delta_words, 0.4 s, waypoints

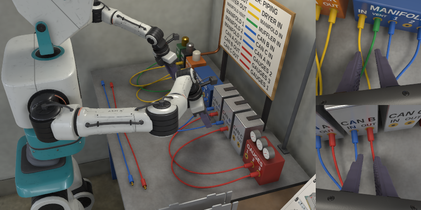R 198 871 1026, 39 91 14, 3 14 -99, 22. L 89 870 1340, 40 91 11, 55 -15 -82, 28. Base. Camera 1815, 0 61 79, 100 0 0

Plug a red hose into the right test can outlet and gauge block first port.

R left 40 down 5 near 38 tipnear 2 cw 16 tipleft 1 open 7 L left 74 down 6 away 27 tipaway 1 ccw 18 tipleft 2 open 1 B500500500
